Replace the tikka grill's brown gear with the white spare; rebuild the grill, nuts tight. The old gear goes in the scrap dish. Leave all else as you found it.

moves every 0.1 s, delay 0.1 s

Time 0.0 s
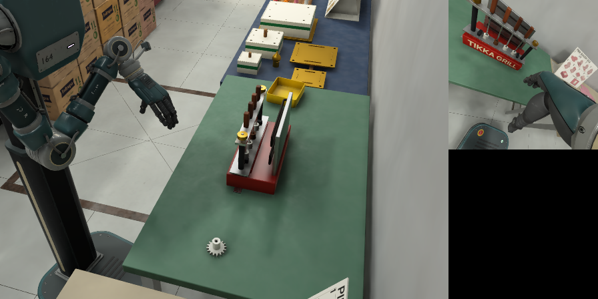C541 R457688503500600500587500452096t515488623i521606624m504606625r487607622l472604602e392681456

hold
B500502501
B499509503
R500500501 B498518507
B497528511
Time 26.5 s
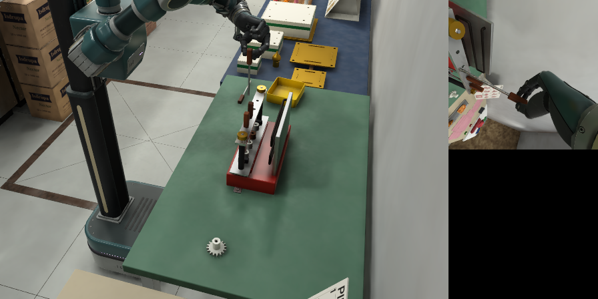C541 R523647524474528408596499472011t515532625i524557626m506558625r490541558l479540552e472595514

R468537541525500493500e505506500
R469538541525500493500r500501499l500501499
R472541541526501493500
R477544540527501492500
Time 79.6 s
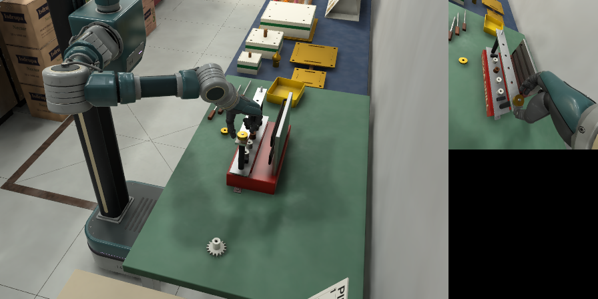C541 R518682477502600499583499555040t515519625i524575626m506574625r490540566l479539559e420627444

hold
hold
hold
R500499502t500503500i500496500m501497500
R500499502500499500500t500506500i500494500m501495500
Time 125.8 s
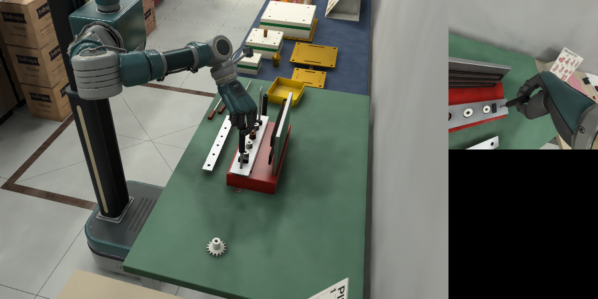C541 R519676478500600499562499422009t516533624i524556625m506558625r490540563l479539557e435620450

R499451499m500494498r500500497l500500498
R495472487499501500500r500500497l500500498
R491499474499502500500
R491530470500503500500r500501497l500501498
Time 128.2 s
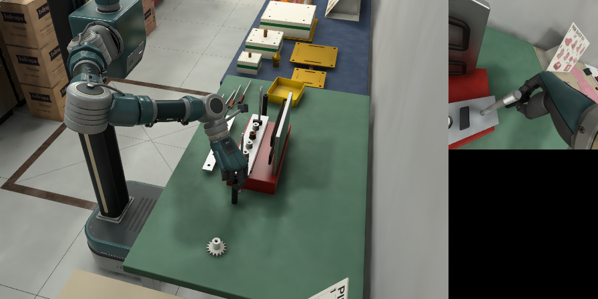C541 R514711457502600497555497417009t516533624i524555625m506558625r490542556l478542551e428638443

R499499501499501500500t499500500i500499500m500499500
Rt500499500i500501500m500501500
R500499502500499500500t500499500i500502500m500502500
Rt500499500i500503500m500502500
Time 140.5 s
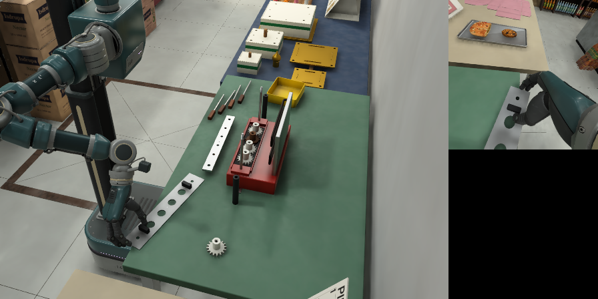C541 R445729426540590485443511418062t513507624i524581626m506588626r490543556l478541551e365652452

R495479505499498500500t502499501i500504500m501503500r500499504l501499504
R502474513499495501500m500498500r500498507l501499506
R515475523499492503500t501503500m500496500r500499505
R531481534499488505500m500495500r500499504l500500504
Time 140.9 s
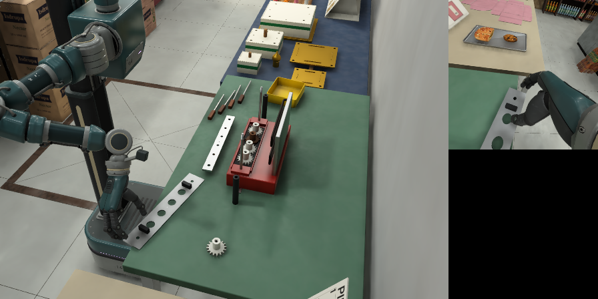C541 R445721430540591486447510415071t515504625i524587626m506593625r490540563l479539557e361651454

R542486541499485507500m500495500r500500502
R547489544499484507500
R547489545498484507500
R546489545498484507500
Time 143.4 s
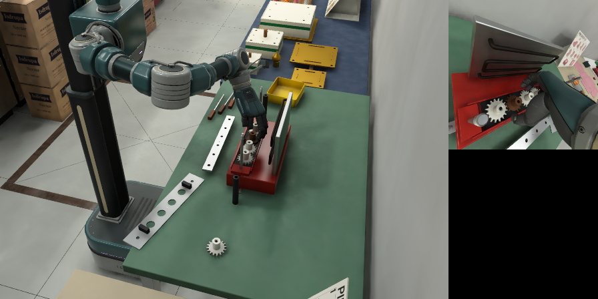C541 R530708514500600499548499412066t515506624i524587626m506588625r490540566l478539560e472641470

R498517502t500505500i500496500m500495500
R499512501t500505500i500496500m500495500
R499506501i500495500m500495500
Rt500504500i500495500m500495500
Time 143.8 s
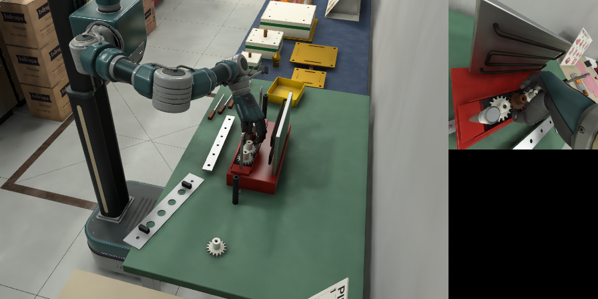C541 R530714514500600499548499412055t515512624i524582626m506581626r490540566l478539560e472644471

Rt500504500i500495500m500495500
Rt500504500i500495500m500495500
Rt500504500i500494500m500495500
Rt500504500i500494500m500494500
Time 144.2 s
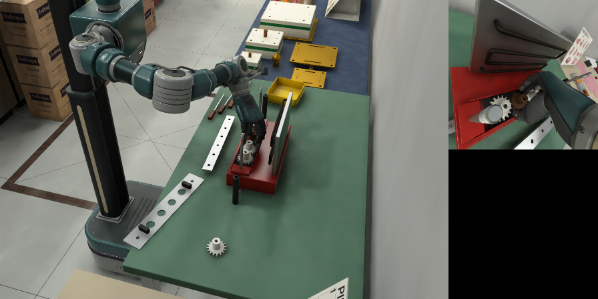C541 R530714514500600499548499412044t515517624i524576626m506575626r490540566l478539560e472645471

Rt500504500i500494500m500495500
Rt500504500i500494500m500494500
Rt500504500i500493500m500494500
Rt500504500i500493500m500494500
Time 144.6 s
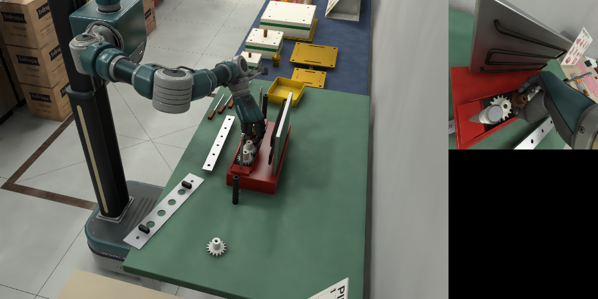C541 R530714514500600499548499412030t515522624i524568626m506567626r490540566l478539560e472645471

Rt499504500i500493500m500494500
Rt499505500i500493500m500494500
Rt500505500i500493500m500499500
R499500501t500505500m500500499
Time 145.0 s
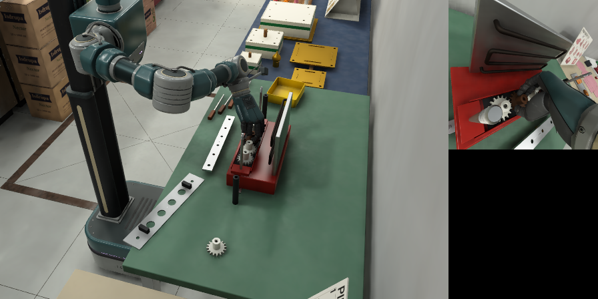C541 R530714514500600499548499412018t515527624i524559626m506561626r490540566l478539560e472645471

R499500501500501500500t500505500i499499499
Rt500505500
R499499502499500500500t500503499i499494498m500497499
R499492501t501506498i499491498m500495498r500500498l501500498
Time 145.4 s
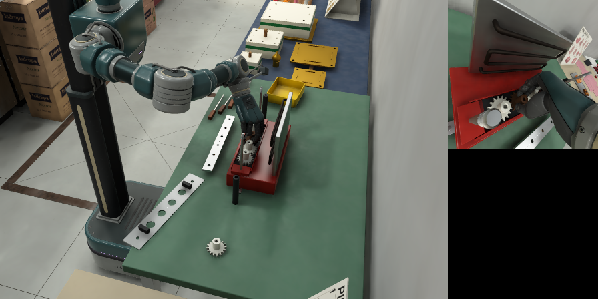C541 R530714514500600500547499412015t515531625i524559626m506562625r490540566l478539560e472645471

R499483501500499500500t501507498i499490498r500500497
R498470503t501508498i499493498l501500497
R497459507500498500500m500497499r500500497
R490459523500491500500i498495498r500500497l500500498
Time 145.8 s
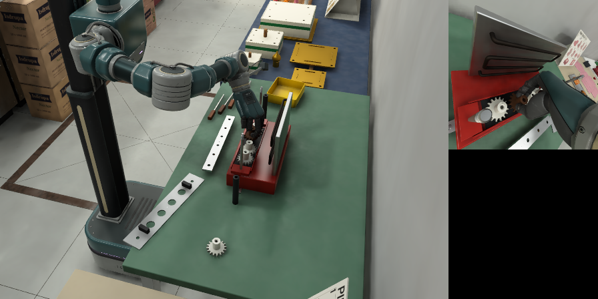C541 R529708514500600499548499412013t514530625i525555626m506560625r490540563l479540557e472641470

R483466542500482500500r500500497l500500498
R480474556499476501500
R483479561500475501500r500500497l500501498
R493485563500474500500t502510497l500501498
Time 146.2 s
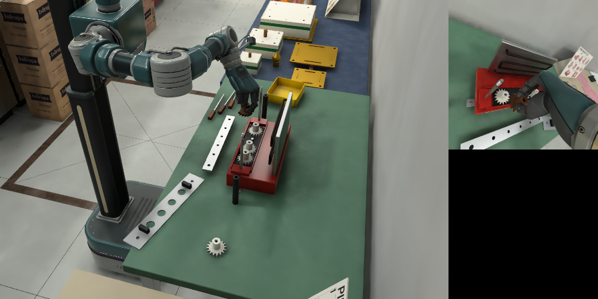C541 R524693529500600499566499425013t514530625i524556626m506560625r490540560l479540555e473633474

R503489564500473500500
R513494565500473500500t502509497r500501499l500501498
R520497564501474500500t502509498i499494498
R527502561501474500500t502511497m499496498r500501499
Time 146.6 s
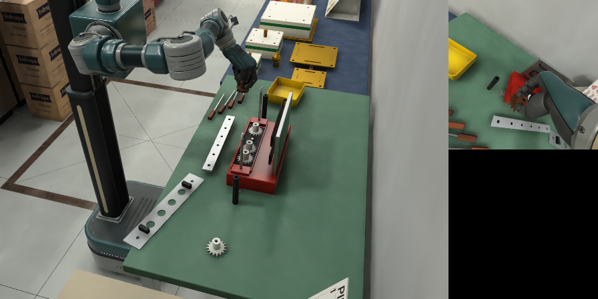C541 R524688555500600498589499455013t514531624i524556626m507561625r490540558l478541553e481630488

R531506558500474500500t503512497i498493498m499495498r499501499
R536513553500474500500
R541519548501473500500r499501499
R545527539501473499500t502511497i499492497r500501499
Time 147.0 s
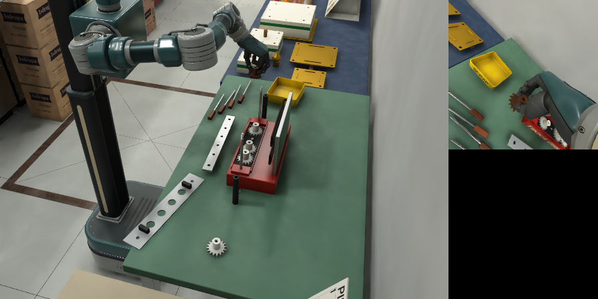C541 R537691580500600498600500491012t515531624i524556626m506560625r490541557l478541552e488633503

R547532532501474499500e509548524
R547535526501475499500e506557525
R545536521501477499500e503545529
R536529515501482499500e501528529
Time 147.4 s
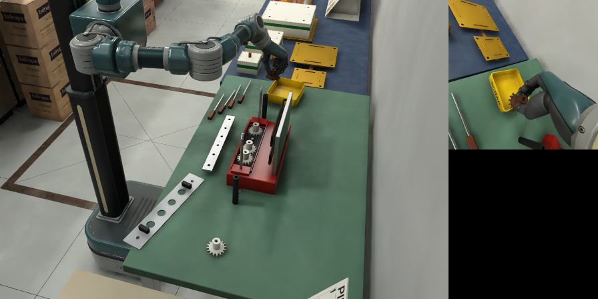C541 R556703595500600498596501529012t515531624i525556626m506560625r490542556l478541551e492650515

R525521510500488499500
R514510505500494498500
hold
R500501498501500499500t501510497i498494498m500497499r500501499
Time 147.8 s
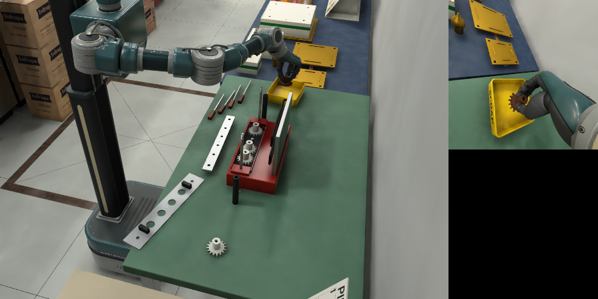C541 R568712600501600498588500548012t515531624i525556626m506560625r490542556l478541551e492657525

Rt501508498i498495498m501498500
R499501499r500501500
R500508500500500500500m500497499
R500517500
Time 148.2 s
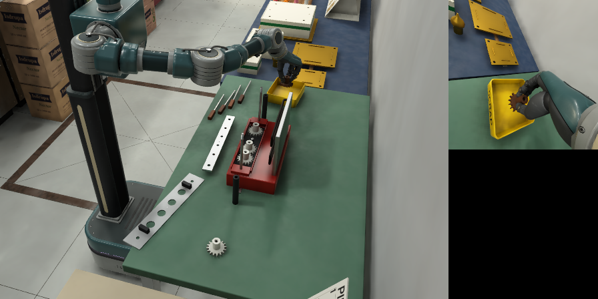C541 R568712600502600499588499548013t515531624i525556626m507561626r490543556l478541551e492658525

R500525500
R501527499
R500523500
R499516500
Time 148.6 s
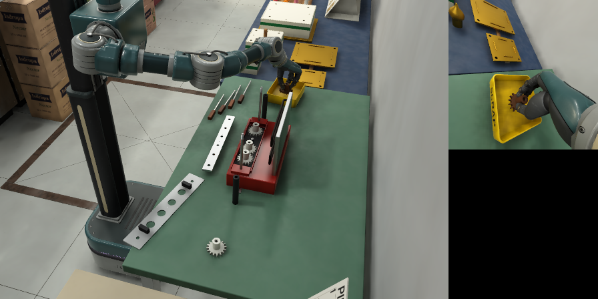C541 R568721599501600499588499548012t515531624i524556626m506561625r490543556l478541551e491663526

R498508500
hold
hold
hold
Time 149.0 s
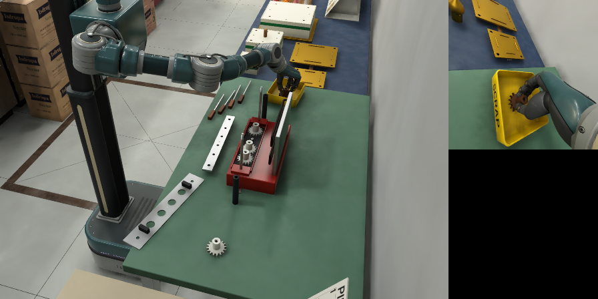C541 R568726600502600499588499548012t515531624i524556626m506560625r490543556l478541551e491665527

Rt501505499i499497499m500498499
R499501500500501500500t500501500i500499500m500499500
Rt500499500i500501500m500501500
R499500500500500500500t500499500i500502500m500502500
R499500500500499500500t500498500i500503500m500503500
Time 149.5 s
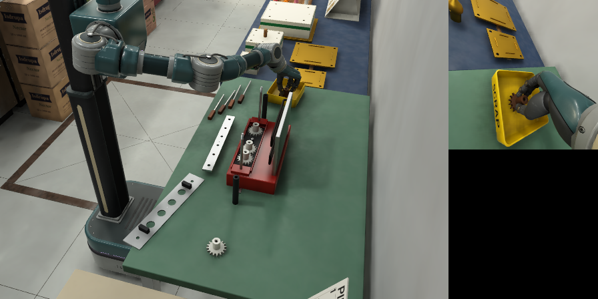C541 R568726599501600499588499547015t514529624i525557626m506561625r490543556l478541551e491665527

Rt500497500i500503500m500503500
Rt500493500i500511500m500508500r500499502l500499502
R499497500t501488500i499516499m500512500r500500504l500499503
R499486500t501489500i499516499m500512500r500499504
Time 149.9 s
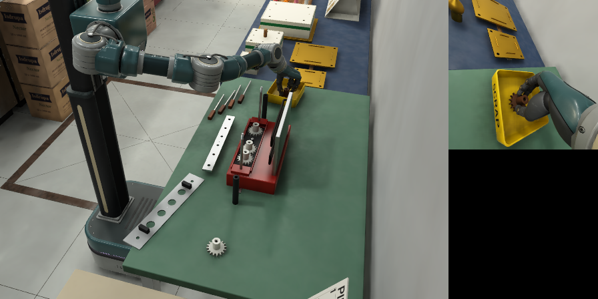C541 R568726599501600499588499548027t514524625i525565626m506567625r490542557l478541552e491665527

R498472498t500494500r500497504l501498503
R495458490500502500500i500504500r500497504l501498503
R491451479500505500500r500498504l501499503
R487452465500508500500r500500502
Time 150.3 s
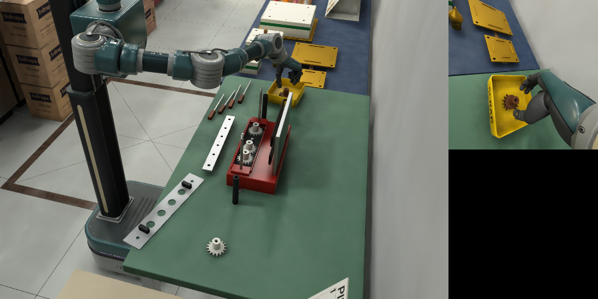C541 R567713597502600499589499546046t515516625i524577625m506577625r490540563l479539556e492659523

R483456455500510500500r500500502l500500502
R481460450500511501500
R480460450500511501500r500501502e488480454
R480462450500511501500l500500501
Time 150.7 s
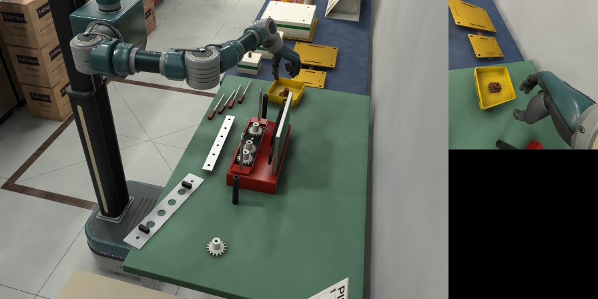C541 R561695578502600499594499533047t515516625i524577625m506577625r490539565l479539559e490648504

R480464449500512500500
R480469446500512501500
R479474444499512501500
R478480442499512501500
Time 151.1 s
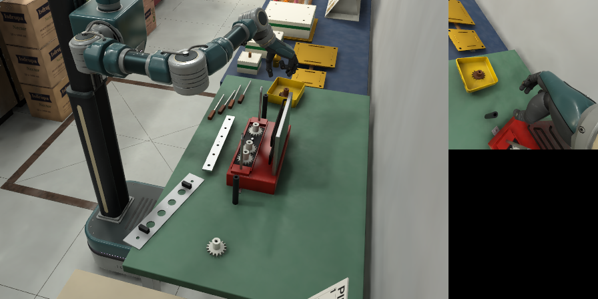C541 R552681556502600500599498516047t515516625i524577625m506577625r490540566l478539559e482640485

R477485441500511501500
R477491440500511501500
R477496439499511501500
R477499440499511500500
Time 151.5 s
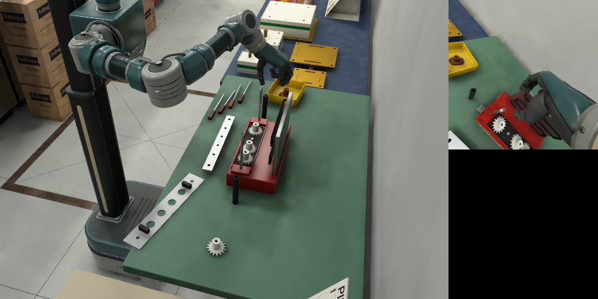C541 R543675531501600499600499500047t515516625i524577625m506577625r490540566l478539559e469637467

R477499440500511500500
R477500440500512500500
R477500439500512501500
R477499440499511501500
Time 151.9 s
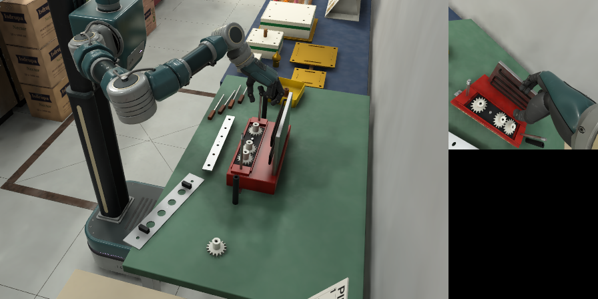C541 R534675505502600499599498483047t515516625i524577625m506577625r490540566l478539559e451638453

R477499440499511500500
R477501440499511500500
R477505440500511500500
R477511441500511500500
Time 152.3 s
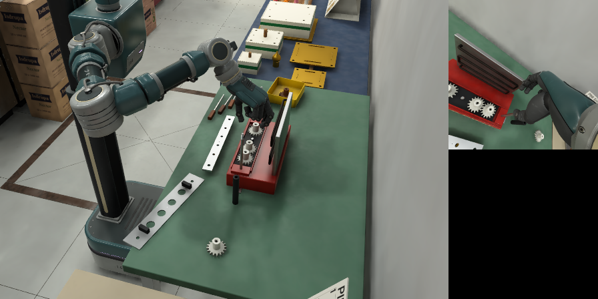C541 R524676479501600499595498468047t515516625i524577625m506577625r490540566l478539559e432641444

R478517442500512501500
R479523445499512501500
R480528447499512500500
R480534450499511500500
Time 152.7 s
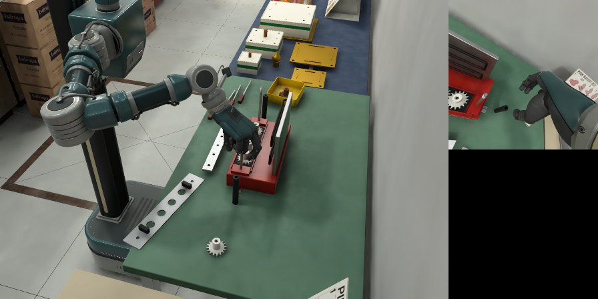C541 R515684454500600499588499452047t515516625i524577625m506577625r490540566l478539559e416645441

R481538451500511500500
R482540453500511500500
R482541454499511499500
R482540456499511499500
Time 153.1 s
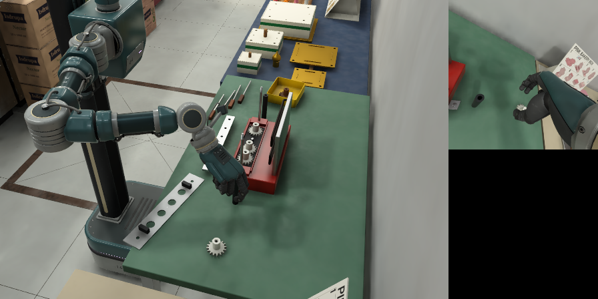C541 R508700433500600499579499439047t515516625i524577625m506577625r490540566l478539559e406649440

R483537459499510500500
R486528467499508500500
R491519478500506500500
R496509490
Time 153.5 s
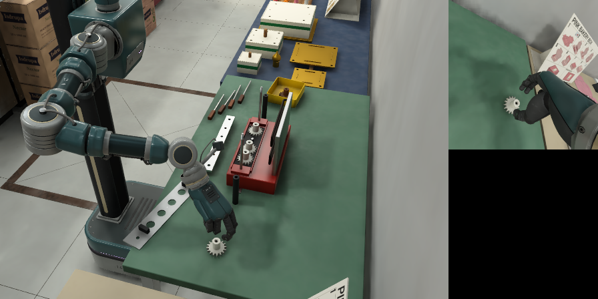C541 R502714417500600499570499429047t515516625i524577625m506577625r490540566l478539559e402651441

hold
hold
R499499502
R499501502t500503500i500497500m500497500
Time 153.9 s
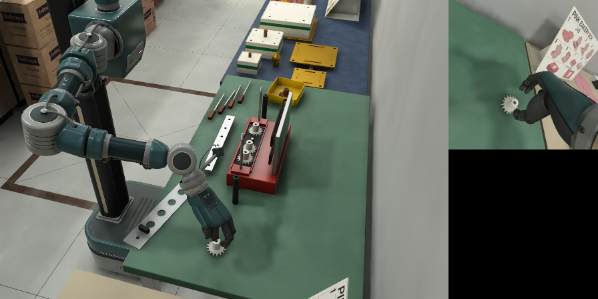C541 R501716415500600499569499428047t515516625i524577625m506577625r490540566l478539559e402651441

R499510503t500505500i500495500m500495500
R499519505t500505500i500495500m500495500
R498523504t500505500i500495500m500495500
R499519502499501499500t500505500i500495500m500495500
